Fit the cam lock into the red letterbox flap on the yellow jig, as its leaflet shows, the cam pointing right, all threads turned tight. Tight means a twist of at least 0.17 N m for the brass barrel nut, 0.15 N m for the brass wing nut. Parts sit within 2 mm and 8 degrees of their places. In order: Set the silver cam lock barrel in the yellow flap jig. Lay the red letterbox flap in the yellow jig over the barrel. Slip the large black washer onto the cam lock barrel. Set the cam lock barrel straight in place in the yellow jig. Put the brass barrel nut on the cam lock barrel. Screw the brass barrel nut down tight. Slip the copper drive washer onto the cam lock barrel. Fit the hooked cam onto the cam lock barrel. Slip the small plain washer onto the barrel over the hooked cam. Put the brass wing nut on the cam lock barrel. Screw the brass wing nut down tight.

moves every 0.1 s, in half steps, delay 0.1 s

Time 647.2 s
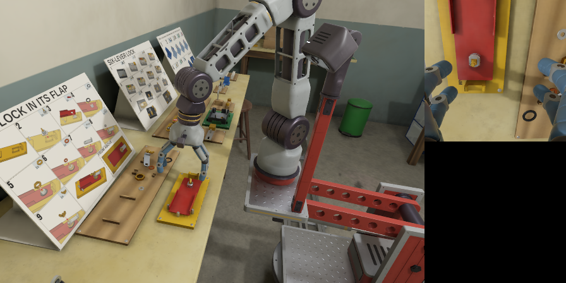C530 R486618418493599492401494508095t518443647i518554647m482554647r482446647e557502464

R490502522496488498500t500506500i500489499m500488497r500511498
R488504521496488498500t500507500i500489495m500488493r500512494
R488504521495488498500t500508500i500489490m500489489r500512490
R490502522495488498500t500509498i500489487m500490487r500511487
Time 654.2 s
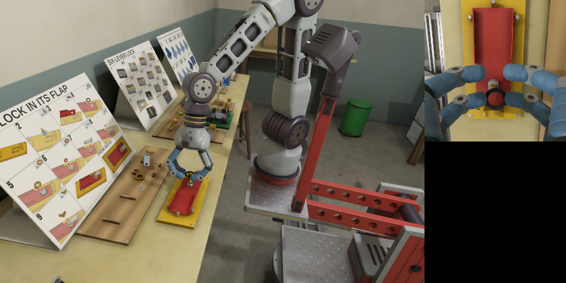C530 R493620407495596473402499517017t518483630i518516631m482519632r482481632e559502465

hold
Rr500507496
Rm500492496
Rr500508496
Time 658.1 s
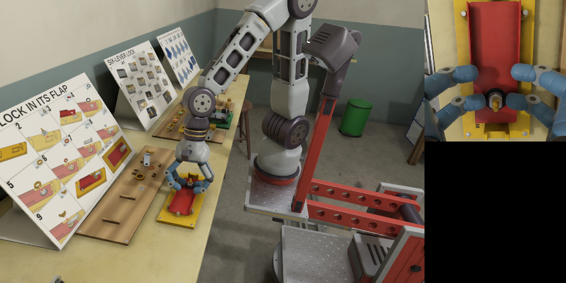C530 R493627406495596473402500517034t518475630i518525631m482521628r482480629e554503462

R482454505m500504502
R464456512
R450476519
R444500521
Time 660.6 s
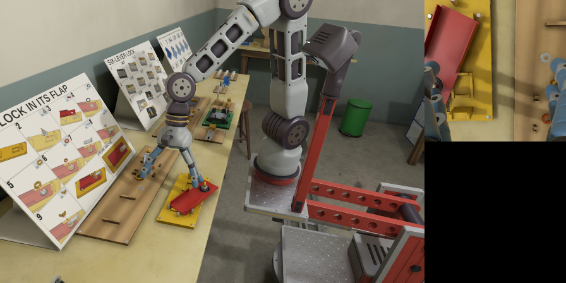C530 R480620410495596473402499517126t518427647i518574647m482574647r482423647e550504462

R500486500t500508500i500493500m500493500r500513501
R497478501500498500500t500510500i500490500m500490500r500511500
R493476501500492500500t500510500i500490500m500490500r500510500
R490478502498488499500t500508500i500490500m500489500r500510500
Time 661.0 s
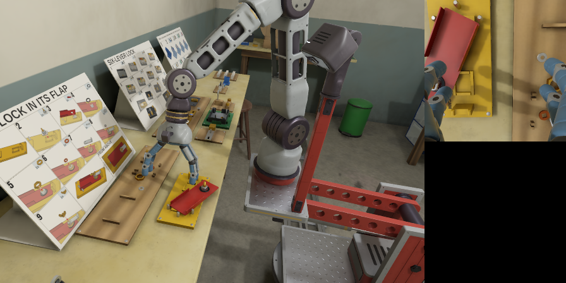C530 R479616411495596472401499514107t518439647i518562647m482562647r482438647e552503463

R488486503498484499500t500506500i500489500m500489500r500510500
R485494504498482499500t500505500i500489500m500489500r500510500
R485498504500480500500t500505500i500489500m500489500r500510500
R485500504500482500500t500506500i500489500m500489500r500510500
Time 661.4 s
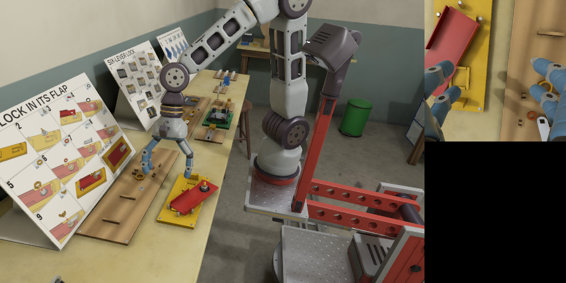C530 R476615411499596471400500503089t518445647i518550647m482550647r482449647e549504463

R487500505500482500500t500507500i500489500m500489500r500510500
R485502504498482499500t500508500i500489500m500489500r500510500
R487502505498482499500t500509500i500489500m500488500r500511500
R485502504497482501500t500509500i500488500m500488500r500511500
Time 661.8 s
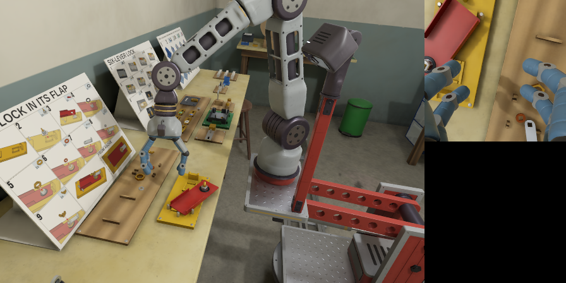C530 R474615412503596470400500490067t518454647i518538647m482537647r482460647e545505462

R487502505499480502500t500509500i500488500m500488500r500512500
R485504504500480500500t500509500i500488500m500488500r500512500
R485504504500482500500t500509500i500489500m500489500r500512500
R485504504498482499500t500510500i500494500m500494500r500506500
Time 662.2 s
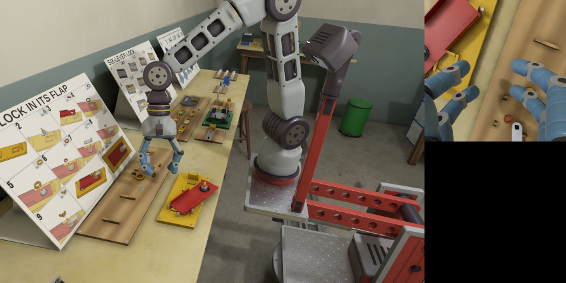C530 R471616413507595471403500477042t518466647i518524647m482523647r482474647e541506462

R486504502498482499500t500511499i500495499m500496499r500506499
R486504502498482499500t500511499r500504499
R488502503500482500500t500503499i500493498m500493498r500507498
R487504505500482500500t500510497i500482494m500482494r500519494
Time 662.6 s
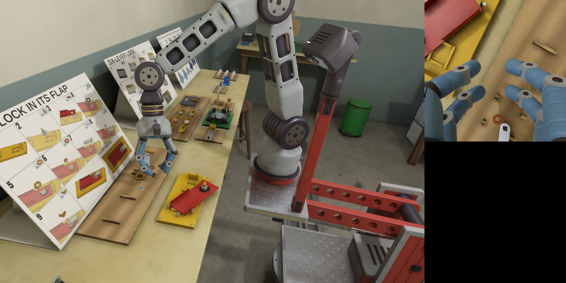C530 R468616414511595471406500465025t518477646i518518646m482518646r482481646e537508461

R487504505498482499500t500501500i500501500m500501500r500501500
R485504504498482499500t500503501i500505502r500496502
R485504504500482500500m500510503r500491503
R485504504500482500500
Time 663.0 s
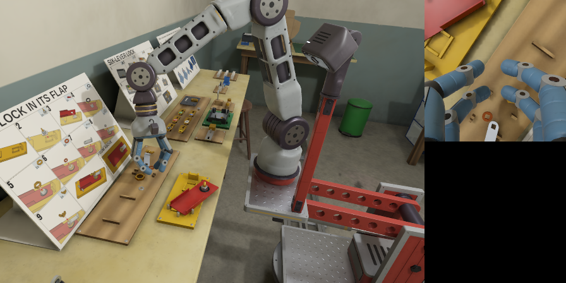C530 R465617415515595472412500453020t518481646i518517646m482518646r482483646e533510460

R488502503498480499500
R486504502498480499500i500501500
R486502502500482500500
R485504504500482500500
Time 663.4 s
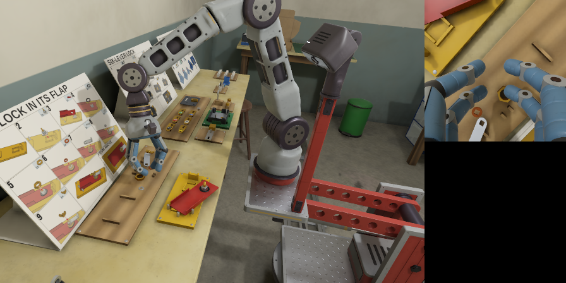C530 R462617416519595474420500440021t518481647i518519647m482519646r482481647e529512459

R487504505499482497500
R487504505499482497500
R485502504500482500500
R486504502500482500500
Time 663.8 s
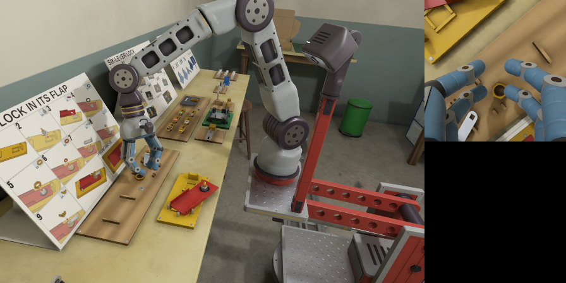C530 R460618417523594476428500430022t518481647i518519647m482519646r482481647e524514458

R488504501498484499500
R492504503498488499500
R495502502500492500500
R497500501
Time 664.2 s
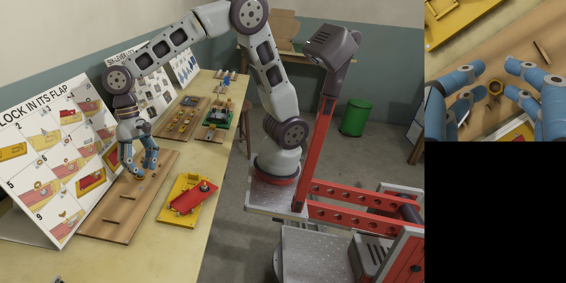C530 R458619417525594477433500425022t518481647i518519647m482519646r482481647e521516457

R498500499500498500500
hold
hold
R502500501500502500500
R512498497502512501500t500503500i500497500m500497500r500503500
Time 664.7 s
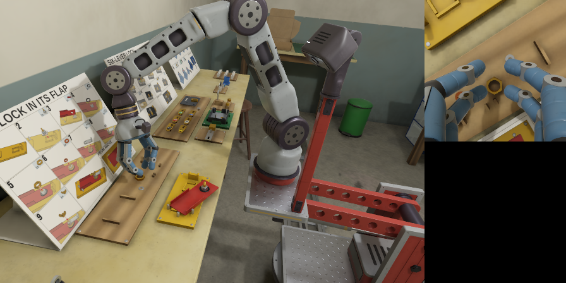C530 R458619417526594477434500425022t518481647i518519647m482519646r482481647e521516457

R527496493502526501500t500504499i500494498m500495499r500506498
R549494489504544502500t500501500i500499500m500500501r500501500
R563494487503560503500t500501500i500499500m500499500r500501500
R576492482503570503500t500506498i500492497m500492497r500508497
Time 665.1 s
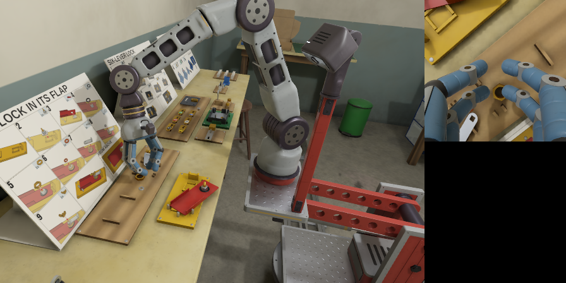C530 R466618415517595473416500446016t518484646i518516646m482517647r482484646e532510459

R582492480504576502500t500501500i500500501m500499500r500500501
R583492481506578501500t500499501r500498501
R583490481506580501500i500504502
R582492480504578500500
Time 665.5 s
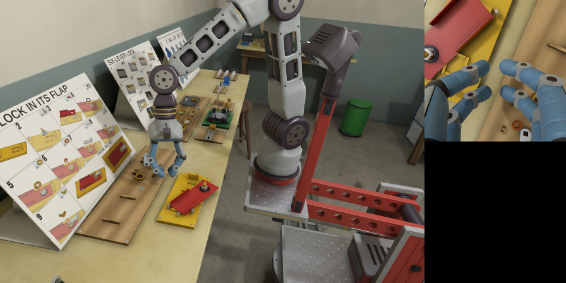C530 R482617411500596472400500497014t518485647i518515647m482515646r482485647e552503464

R580492479503576499500
R574492479503570497500
R566492482503562497500
R551496486503548497500
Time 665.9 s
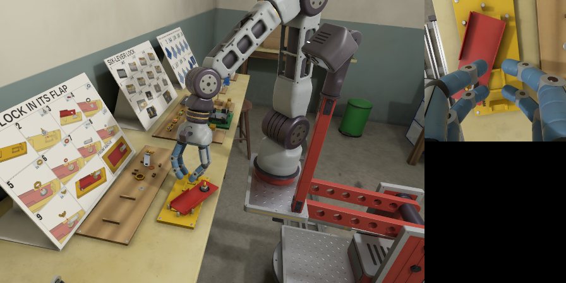C530 R497615407488597478411499545015t518484647i518516647m482515646r482484647e566501469

R535496492501534498500
R518500495501518498500
hold
hold
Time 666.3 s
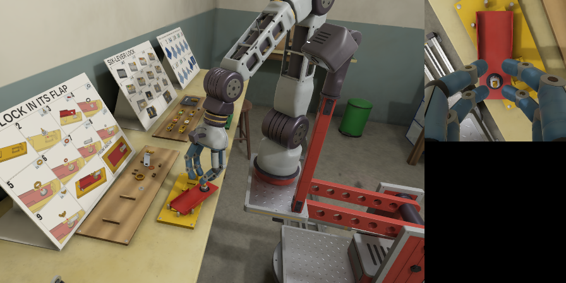C530 R502615406485597481419499558015t518484647i518516647m482515646r482484647e569501470

hold
hold
R500506500
R500510500500502500500
R500512500
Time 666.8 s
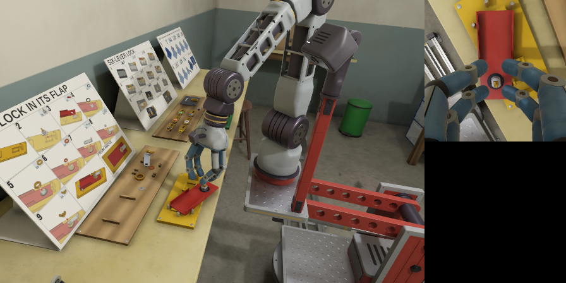C530 R502616406486597481419500558015t518484647i518516647m482515646r482484647e568501470

R500512500
R500512500
R500512500
R500512500
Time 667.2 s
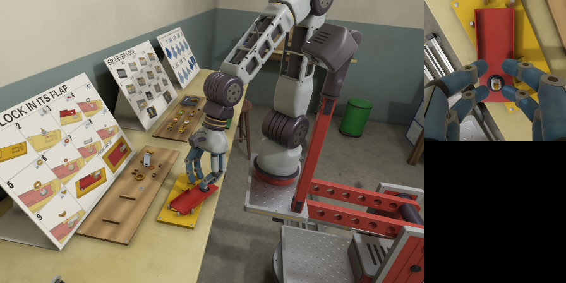C530 R502618406485597481419500559015t518484647i518516647m482515646r482484647e567501469

R500514500
R500512500
R500510500
R500508500
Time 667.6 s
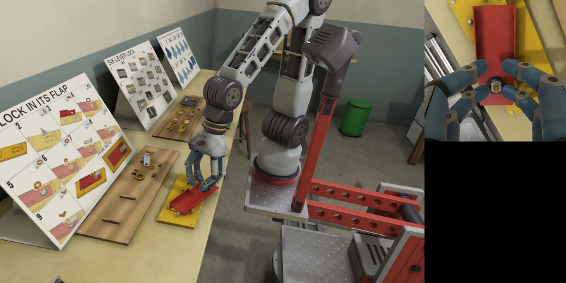C530 R502621406485597481419500559015t518484647i518516647m482516646r482484647e566501467

hold
hold
hold
Rt500503500i500497500m500498500r500503500
R500500500497500501500t500506500i500495500m500495500r500505500
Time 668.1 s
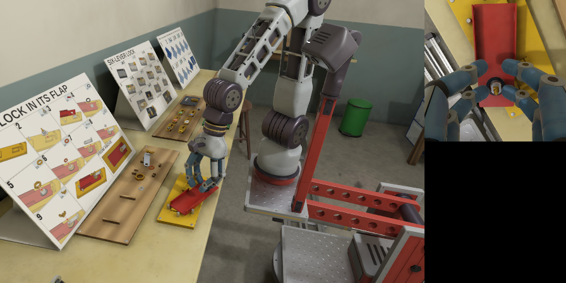C530 R502621406485597481419500559013t518486647i518515647m482515646r482485647e565501467

Ri500495500r500505500
Rt500506500i500494500m500495500r500505500
Rt500506500i500494500m500495500r500505500
Rt500505500i500494500m500495500r500505500
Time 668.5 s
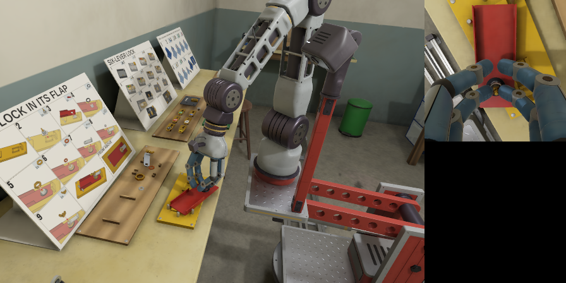C530 R502621406485597479419500559000t518493647i518509647m482510647r482490647e566501467

Ri500495500m500499500r500503500
Rt500504498i500493497m500493497r500507497
Rt500505497i500493496r500507496
R500500500t500503497i500495496m500495497r500505497
R501496503503500497500t500503498i500496497
R501490503507500494500i500496498m500495498
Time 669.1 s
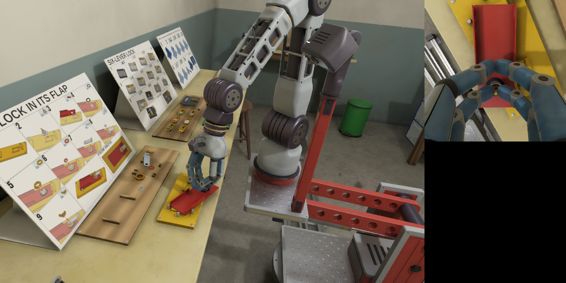C530 R502621406485597480419500559000t518494646i518507646m482509646r482491647e566501467

R499486502512498492500
R497484503516494490500
R491486505516488490500
R489488506513482491500t500502499
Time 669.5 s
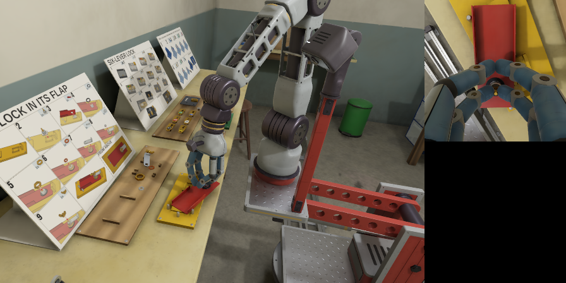C530 R501618407492599489417500556000t518494646i518507646m482509647r482491646e563501465

R484490506509476495500
R480494504505474498500i500496498
R481498502503476499500
R484500501501480498500
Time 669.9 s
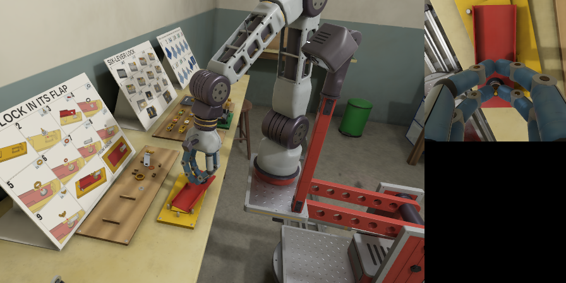C530 R498617408496600493409500541000t518494646i518507646m482509647r482491646e560502463

R488500501500484500500
R491500500500490500500
hold
R497500501500498500500
